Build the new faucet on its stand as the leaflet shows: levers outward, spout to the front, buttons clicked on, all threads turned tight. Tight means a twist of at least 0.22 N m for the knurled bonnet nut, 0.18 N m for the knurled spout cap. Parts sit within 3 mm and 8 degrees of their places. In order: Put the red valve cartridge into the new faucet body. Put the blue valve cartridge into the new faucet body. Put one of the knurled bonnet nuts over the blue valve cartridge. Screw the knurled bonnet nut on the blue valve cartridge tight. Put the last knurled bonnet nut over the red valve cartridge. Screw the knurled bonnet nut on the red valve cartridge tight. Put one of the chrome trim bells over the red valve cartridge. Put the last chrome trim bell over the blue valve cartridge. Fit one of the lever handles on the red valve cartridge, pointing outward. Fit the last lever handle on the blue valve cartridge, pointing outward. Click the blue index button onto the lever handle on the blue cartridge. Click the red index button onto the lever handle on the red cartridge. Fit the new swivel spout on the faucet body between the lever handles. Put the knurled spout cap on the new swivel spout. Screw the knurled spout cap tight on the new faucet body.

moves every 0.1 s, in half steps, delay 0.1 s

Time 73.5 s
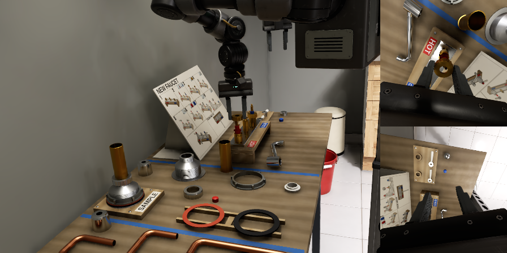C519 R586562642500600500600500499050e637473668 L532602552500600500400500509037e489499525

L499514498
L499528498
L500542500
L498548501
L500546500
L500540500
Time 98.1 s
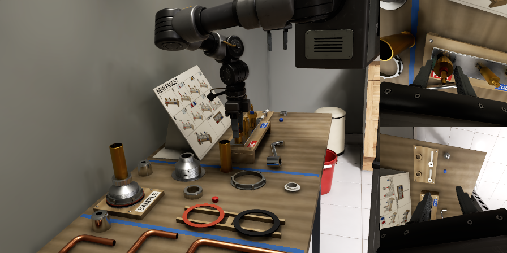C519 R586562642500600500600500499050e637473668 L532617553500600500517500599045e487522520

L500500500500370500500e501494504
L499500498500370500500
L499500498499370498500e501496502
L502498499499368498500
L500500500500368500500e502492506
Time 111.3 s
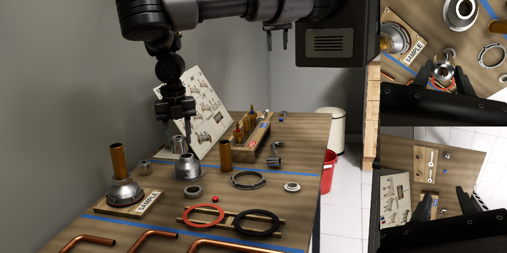C519 R586562642500600500600500499050e637472668 L489598501499600499599501513046e477504448

L600488602e474490649
L596488607e485482666
L593488610e501474677
L589488611e516476673
L587488612e529482667
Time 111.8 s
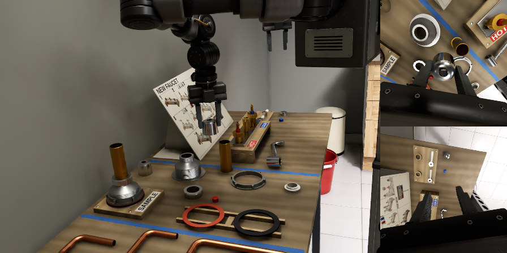C519 R586562642500600500600500499050e637473668 L511595527500600499599501513046e474500487

L587488612e543490659
L585488609e549492644
L574496592e547500616
L559502573e544508590
L535514541e528516552
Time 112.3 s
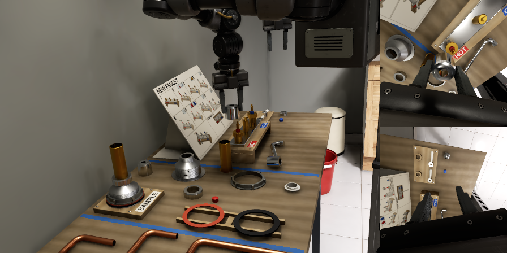C519 R586562642500600500600500499050e637473668 L530594550500600499599500513046e485499519

L514524517e514520525
L500522503
L499516498
hold
hold
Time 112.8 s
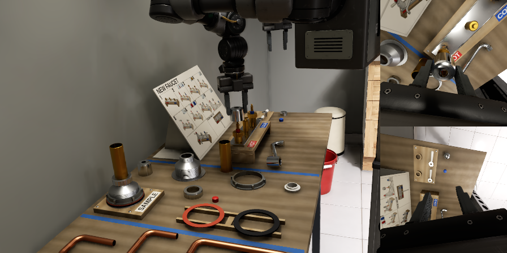C519 R586562642500600500600500499050e637473668 L532598552500600500599500513046e487502522

hold
hold
hold
L497514500
L497528500
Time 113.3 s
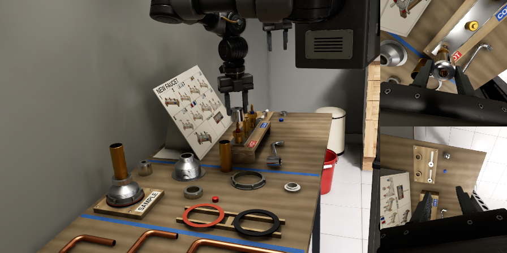C519 R586562642500600500600500499050e637473668 L532599553500600500599500513046e487503522

L499542498
L500548500
L500552500
L500550500
L499548498
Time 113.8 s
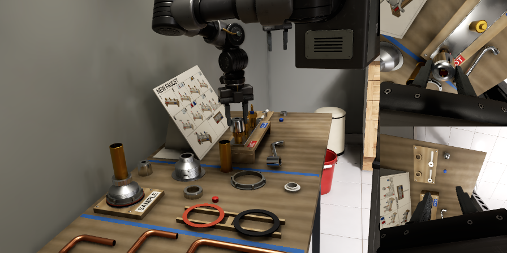C519 R586562642500600500600500499050e637473668 L531610553500600499599500513046e487513523

L500544497
L500536500
L500526500
L500514500
hold
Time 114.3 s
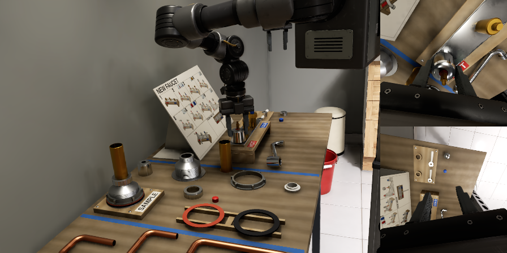C519 R586562642500600500600500499050e637473668 L531618553500600500599500513046e487519522

hold
hold
L500500500500500500514
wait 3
L502496499
L499480498
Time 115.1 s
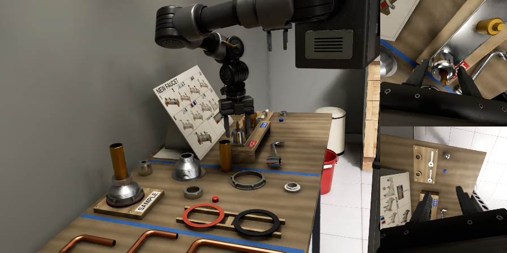C519 R586562642500600500600500499050e637473668 L531618553500600500599500513060e487519522

L496456498500500500504
L482424496500502500500
Re498500501 L464402493500504500500e478410469
L431402486500508500500e469406441
L398418480500512500500e461418414
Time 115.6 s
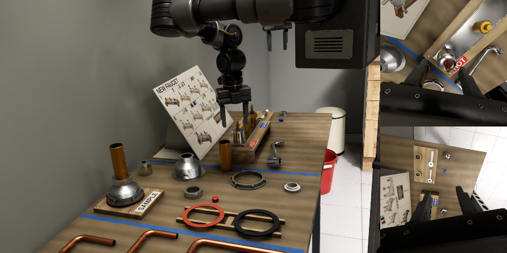C519 R586562642500600500600500499050e637473668 L527603552500600500599500511064e483504517

L375444473500516500500e460444397
L362460473500518500500e466458395
L358474471500518500500e476472407
L359472473500516500500
L358470474500516500500
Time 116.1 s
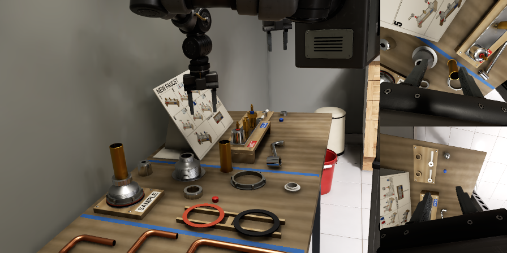C519 R586562642500600500600500499050e637472669 L497591546500600500600500498064e476493494

L358476471498516501500
L359476473498518501500
L361482471498518501500
L368508474501516502500
L380544477501514502500
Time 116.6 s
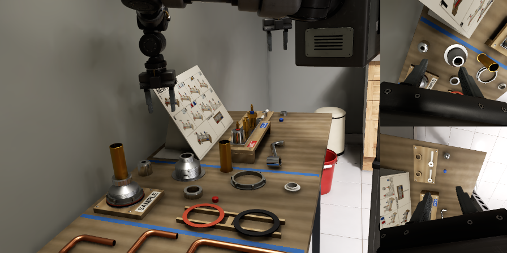C519 R586562642500600500600500499050e637473669 L463585539501600499599499485064e475491485

L418590483501510502500
L455618492498506501500
L486624498
L498606501500502503500
L504576502
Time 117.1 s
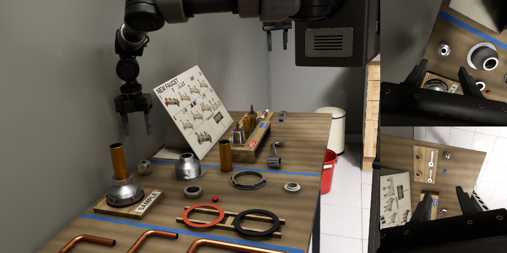C519 R586562642500600500600500499050e637472669 L448607536501600499598499479064e475507491

L506552501
L501528502
L500516500
L500508500
hold
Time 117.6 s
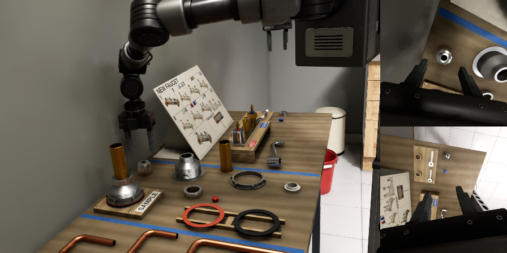C519 R586562642500600500600500499050e637473669 L449617536500600500598500479064e475512493

hold
hold
L503518500
L501536502
L501556502
L501560502
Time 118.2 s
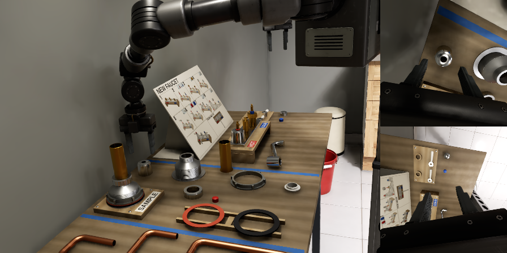C519 R586562642500600500600500499050e637473669 L449622537500600500598500479064e476517494

L503556500
L501542502
L500528500
L499516498e503520500
hold
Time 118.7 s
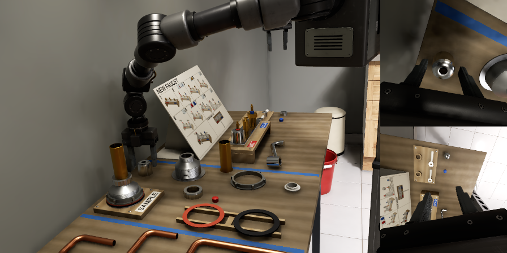C519 R586562642500600500600500499050e637473669 L449632537500600500598500478064e478525497

L500502500
hold
L500500500500500500460
L500500500500500500460
L500500500500500500460
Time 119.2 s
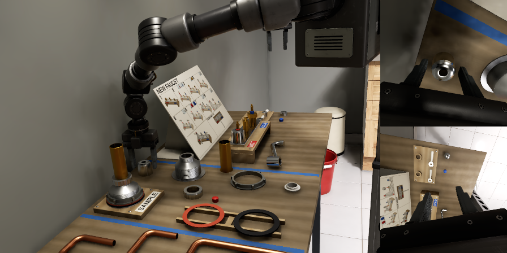C519 R586562642500600500600500499050e637473669 L449633537500600500598500479064e478525497

L500500500500500500460
L500500500500500500460
L500500500500500500490
L500500500500500500490
L500500500500500500490
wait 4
L502480499
L502454499
L500416500
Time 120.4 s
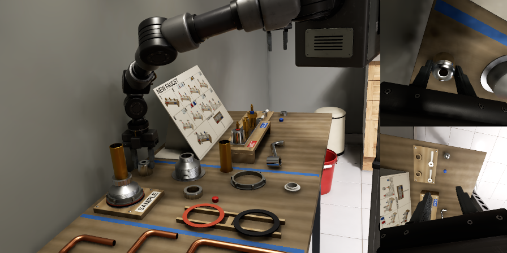C519 R586562642500600500600500499050e637473669 L449631537500600500598500479045e477523495

L501388502
L500366500
L503356500
L512352503
L527356509
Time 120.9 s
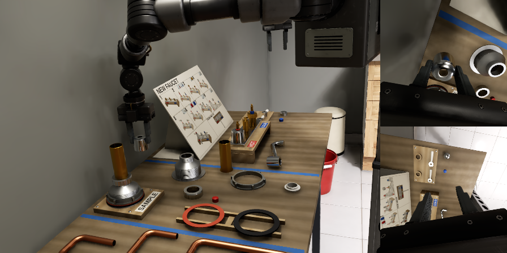C519 R586562642500600500600500499050e637473669 L449603537499600500598501478045e474502488

L556372520
L583394532
L612432542e513440520
L629468549e514454535
L638502550e513480549
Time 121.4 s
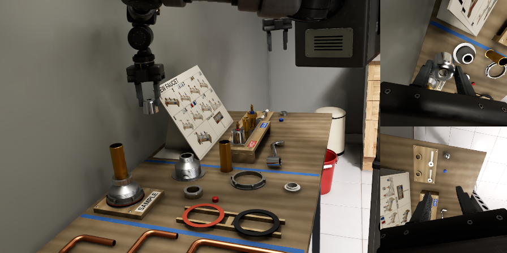C519 R586562642500600500600500499050e637473669 L467578543499600500598501479045e476486488

L637518553e511502560
L635528557
L631530560
L628530567
L626528574
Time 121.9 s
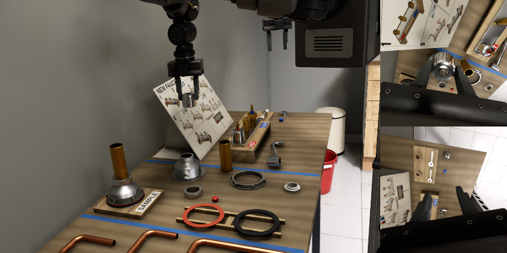C519 R586562642500600500600500499050e637473669 L498583556499600499598501479045e481489507

L624528581
L618528586
L613528592
L607528594e582528611
L606528597e591526607
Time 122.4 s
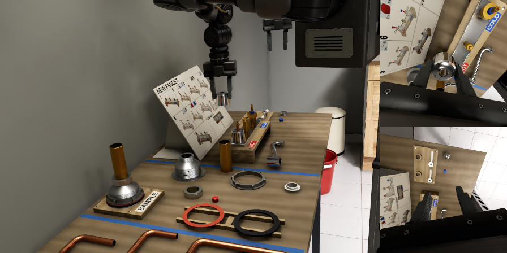C519 R586562642500600500600500499050e637473669 L526590576499600499598500479045e496497535

L602526595e596522597
L593524587
L575520571
L552516548
L531512529
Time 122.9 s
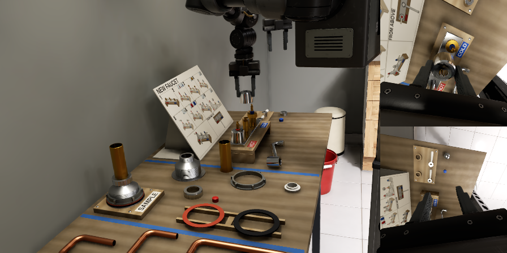C519 R586562642500600500600500499050e637473669 L548596597499600499598500479045e516502553

L514510515
L505510504
L500506500
hold
hold
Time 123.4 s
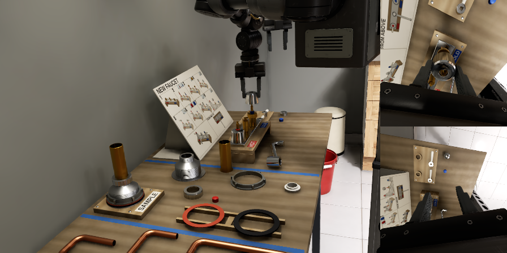C519 R586562642500600500600500499050e637473669 L551598600499600500598500479045e519503555

hold
L499512498
L499528498
L499542498
L500546500
L500550500
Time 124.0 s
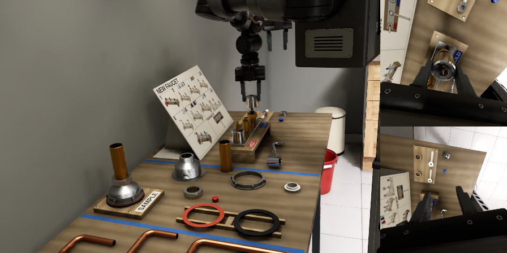C519 R586562642500600500600500499050e637473669 L551603599500600499598500479045e519508555

L502550499500500500500
L500548497
L500544500
L497536500
L500526500
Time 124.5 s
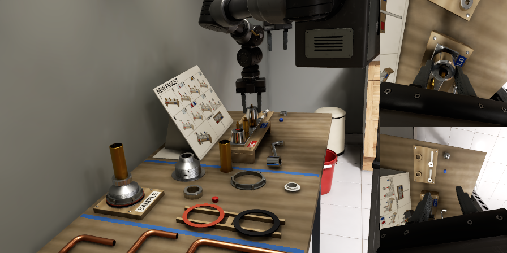C519 R586562642500600500600500499050e637473669 L551615599500600499598500479045e521516556

L500514500
hold
hold
L502500499500500500514
hold
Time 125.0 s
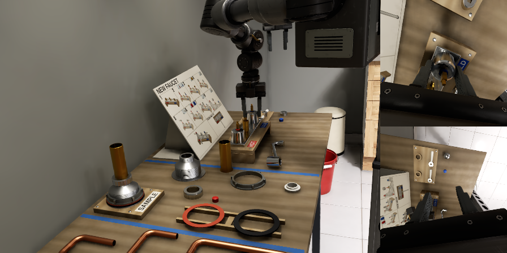C519 R586562642500600500600500499050e637473669 L551617599500600499598500479045e522517556

hold
hold
R499502498500498500492 L499496498
R495510496500484500500 L498480497
R491524495500466500500 L494460492
R483544491498436501500 L479438470
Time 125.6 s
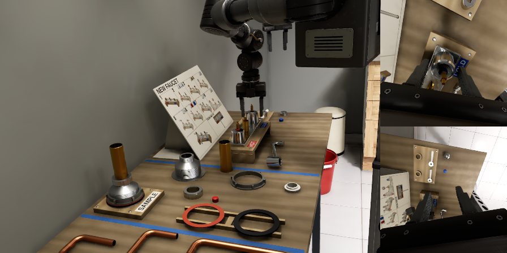C519 R586562642500600500600500502043e636473669 L551616599499600499598500479059e521517556

R475562487498412501500e457532506 L460426442
R466574483498394501500e447536506 L442428413
R464580480500384503500e438546502 L432436396
R463582478498378504500e440554501 L424440387
R465582481499378506500e447554501 L426442385
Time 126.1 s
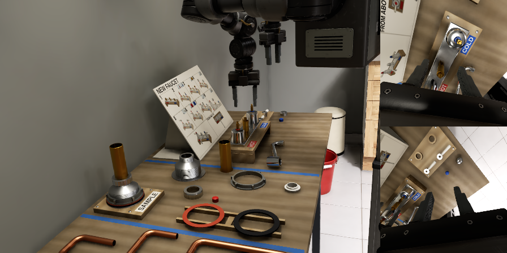C519 R579579638500600498568501574042e623484670 L540600582499600500598501479059e501502540

R466582483499378506500e448552498 L427442387
R466582483499380506500e448554495 L429444386
R465584481499378506500e449558494 L426442385
R465584481499378506500e457574493 L425442384
R465582481501380507500 L426444385499500498500
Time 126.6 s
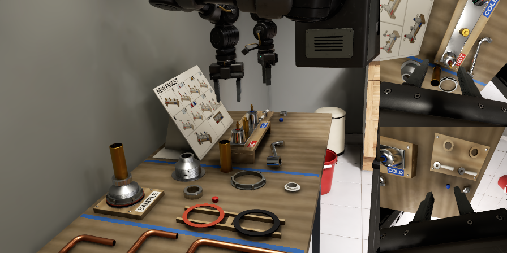C519 R571599634499600496475503597042e610498668 L522586556499600500598501479059e483490513

R466580483501382507500 L425444384e460450351
R471570485501394507500 L426442385e475442347
R477558487499414506500e472544487 L426440385e491432345
R485544491501444504500e488542494 L429442386e502444344
R492534493500468503500e498540497 L430444390e509462343
